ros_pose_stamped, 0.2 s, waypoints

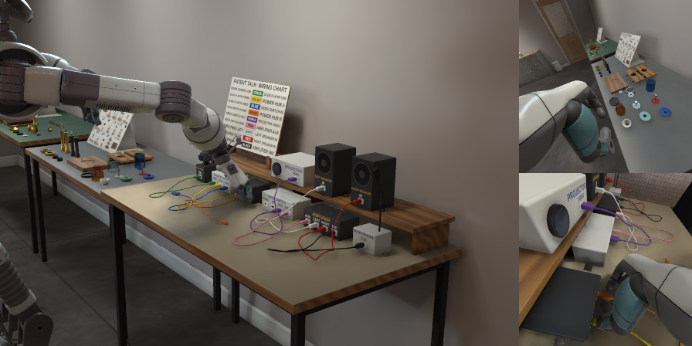R 872 -206 819, 36 18 -92, -13 -96 -24, 14, tips 24 34 133, 26 82 135, 9 54 93. L 569 513 1036, 25 0 -97, 0 -100 0, 11, tips 24 -36 133, 26 -80 135, 8 -54 93. Base. Camera -507 -2199 1571, 57 78 -26, 81 -59 0
right_pose: {position: {x: 0.8721, y: -0.2064, z: 0.8186}, orientation: {x: -0.975, y: 0.087, z: -0.174, w: 0.108}}
right_gripper: {position: 0.0140}
right_thumb: {thumb_x: 0.0237, thumb_y: 0.0338, thumb_z: 0.1334}
right_index: {index_x: 0.0257, index_y: 0.0824, index_z: 0.1351}
right_middle: {middle_x: 0.0087, middle_y: 0.0541, middle_z: 0.0928}
left_pose: {position: {x: 0.5690, y: 0.5131, z: 1.0360}, orientation: {x: 0.992, y: -0.001, z: 0.124, w: 0.002}}
left_gripper: {position: 0.0110}
left_thumb: {thumb_x: 0.0241, thumb_y: -0.0358, thumb_z: 0.1332}
left_index: {index_x: 0.0259, index_y: -0.0802, index_z: 0.1350}
left_middle: {middle_x: 0.0085, middle_y: -0.0542, middle_z: 0.0931}
base: {forward: 0.0000, left: 0.0000, turn_left: 0.000}

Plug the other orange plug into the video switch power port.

right_pose: {position: {x: 0.8617, y: -0.2063, z: 0.8364}, orientation: {x: -0.975, y: 0.087, z: -0.174, w: 0.108}}
right_gripper: {position: 0.0146}
right_thumb: {thumb_x: 0.0238, thumb_y: 0.0339, thumb_z: 0.1334}
right_index: {index_x: 0.0253, index_y: 0.0825, index_z: 0.1357}
right_middle: {middle_x: 0.0087, middle_y: 0.0541, middle_z: 0.0929}
left_pose: {position: {x: 0.5686, y: 0.5130, z: 1.0363}, orientation: {x: 0.992, y: -0.001, z: 0.124, w: 0.002}}
left_thumb: {thumb_x: 0.0242, thumb_y: -0.0360, thumb_z: 0.1330}
left_index: {index_x: 0.0255, index_y: -0.0805, index_z: 0.1356}
left_middle: {middle_x: 0.0085, middle_y: -0.0542, middle_z: 0.0932}
base: {forward: 0.0001, left: 0.0001, turn_left: 0.000}
